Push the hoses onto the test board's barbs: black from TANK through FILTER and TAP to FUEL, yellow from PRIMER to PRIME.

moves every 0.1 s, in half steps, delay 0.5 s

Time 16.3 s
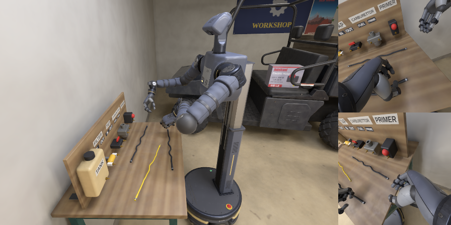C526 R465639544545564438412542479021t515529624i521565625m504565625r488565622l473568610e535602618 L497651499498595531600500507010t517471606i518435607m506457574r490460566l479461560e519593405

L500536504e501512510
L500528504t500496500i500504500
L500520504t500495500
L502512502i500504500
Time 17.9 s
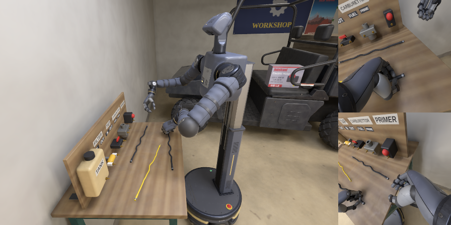C526 R465638544545564438412542479021t515529624i521565625m504565625r488565622l473568610e535602618 L497664500498595531600500506000t517464607i519445608m506457574r490460566l479461560e522599408

L501450492504500500500t500497499i500503499m500500499r500499499e494474481
L499422488506500499500m500500499r500499499l501500499e489458473
L499396488508500497500t500496499i501504498m500500499r500499499e490450465
L500380484513500495500t500495498i501505497m500500499r500500499e495440457
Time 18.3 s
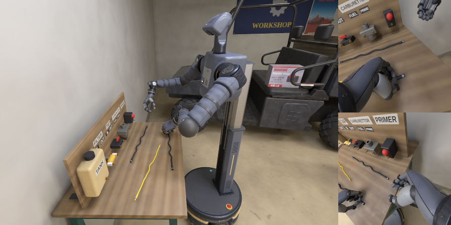C526 R465639543545564438412542479021t515529624i521565625m504565625r488565622l473568610e535602618 L497664500498595531600500506000t518462605i519448607m506457573r490460565l479461559e522599408

L498370484517502496500t500494498m500500499l500499499e499432452
L494374483519502496500t501495498i501505498m500500497r500500497l500499498e505432452
L495424489514500498500t500499500i500501500m500500497l500500498e505456470
L498476498m500500497l500500498e503486490
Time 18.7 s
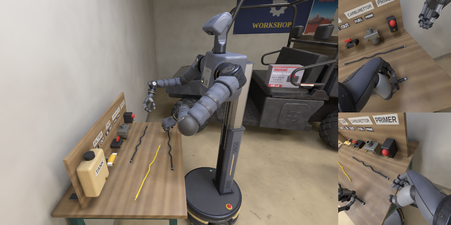C526 R465638544545564438412542479021t515529624i521565625m504565625r488565622l473568610e535602618 L497654499498594534600500506000t518461605i519449607m507457571r490459563l479461558e520594404

Lm500499499r499499499
hold
hold
L502510500498500500500m500500501
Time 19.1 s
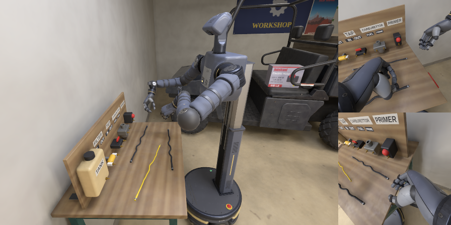C526 R465639544545564438412542479021t515529624i521565625m504565625r488565622l473568610e535602618 L496627495501590544600496505000t518460605i520450607m507457570r490459562l479460556e520580394

L502524502496500502500t500501500i500498500m500500502r500500501l500500501
L501548506494500501500t500506501i499491501r500501503l501501503
L503570510492502501500t500510502i498486500m499499504r500502504l500501504e500536522
L505590513488502503500t500510500i498487500m500500502l501501504e499544530
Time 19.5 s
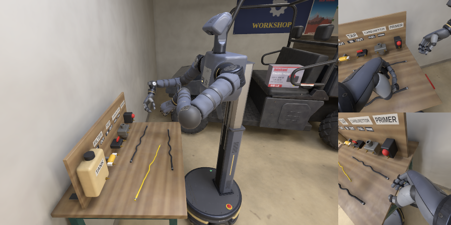C526 R465638544545564438412542479021t515529624i521565625m504565625r488565622l473568610e535602618 L496624495501588547600496506000t517461606i519449607m507456567r490459560l479460554e521578393

L505600513485502504500t500506500m500500502r500501503l500500502e500550536
L505596511488502503500m500500502l501500502e502548534
L503582508490502503500m500501503l500500501e503540530
L501558506492500503500r500499501e501528524
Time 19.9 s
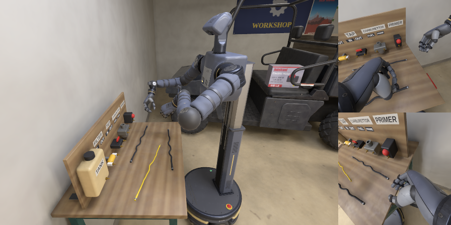C526 R465638543545564438412542479021t515529624i521565625m504565625r488565622l473568610e535602618 L496629496501590544600496506000t517462606i519447608m507456569r490459561l478460555e521582395

L502534504494500501500i500501500
L502516502
hold
hold
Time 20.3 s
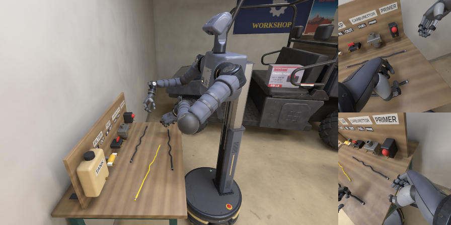C526 R465639544545564438412542479021t515529624i521565625m504565625r488565622l473568610e535602618 L497650498500593536600498504011t517471606i517434608m506456572r490461565l479461559e521592402

hold
hold
L500506500
L502514502
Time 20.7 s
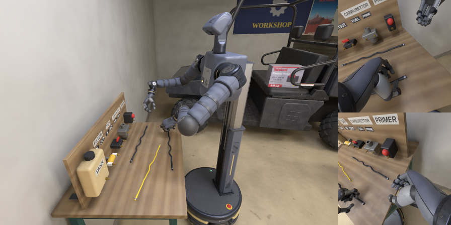C526 R465638544545564438412542479021t515529624i521565625m504565625r488565622l473568610e535602618 L497659499499595531600500504011t517472607i517434608m506457574r490460566l478461560e521596406

L502522502
L502526504
L502524504500498502500
L502520504t500496500i500504500
L500514502t500495500i501505500
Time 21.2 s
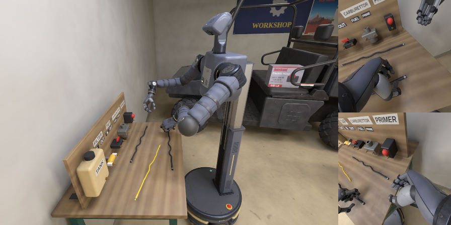C526 R465639544545564438412542479021t515529624i521565625m504565625r488565622l473568610e535602618 L497660499499595531600500504011t517472607i517435608m506457574r490460566l478461560e521596406

L500508500i501505500
Li501505500
L498504498i500505500
Lt500498500i500505500
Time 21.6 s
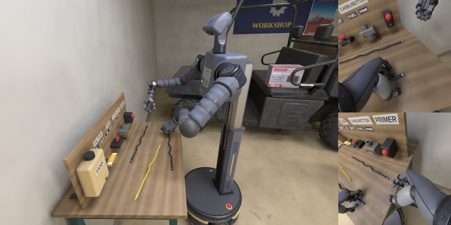C526 R465638543545564438412542479021t515529624i521565625m504565625r488565622l473568610e535602618 L498665500498595531600500504011t517472607i517435608m506457574r490460566l478461560e522599407

Lt500497500i501505500
Lt500496500i501505500
Li500501500
L500504500t500491495i501509494m500500499r500500499l501499499
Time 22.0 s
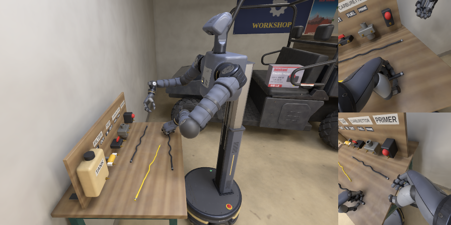C526 R465638543545564438412542479021t515529624i521565625m504565625r488565622l473568610e535602618 L498666500498595531600500504003t518467606i519441608m506457574r490460566l478461560e523600408

Lt502480487i504519486m500500497r500500497l501500497
Lt503474481i506525479
L500496498t503475482i506524480m500500497r500500497l501500497e494492499
L502482496500500498500m500500497r500500497l501500497
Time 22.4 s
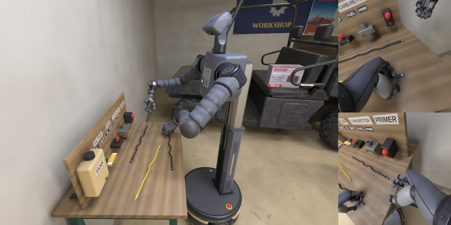C526 R465638543545564438412542479021t515529624i521565625m504565625r488565622l473568610e535602618 L497666500498595531600500504000t518466607i519445609m506457574r490460566l478461560e523600408

L501454494502500498500t503476484i506524482m500500497
L501426490504500498500t502480487i505521485m500500497r500500497l500500498e491464473
L500394486510500497500t502484490i504518489m500500497r500499497l500500498e488446462
L498374484515502496500t501487493i503515492m500500497l500500498e491434455
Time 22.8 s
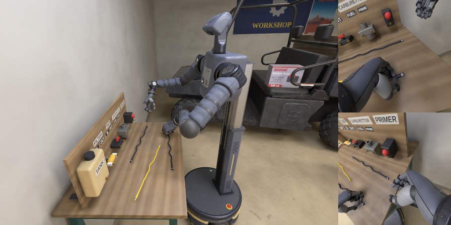C526 R465639543545564438412542479021t515529624i521565625m504565625r488565622l473568610e535602618 L497666500498595531600501504000t518464605i519445608m507457571r490460563l479461557e523600408

L496362481517502496500t501486492i503516491m500500497r500499497l500499498e498428447
L494358481521500494500t502482489i504518488m500500497l500499498e506424446
L492360479525500493500t502479486i504520485r500499498e517418441
L489362477527502493500t503477484i505522482m500499498l500499499e529420439
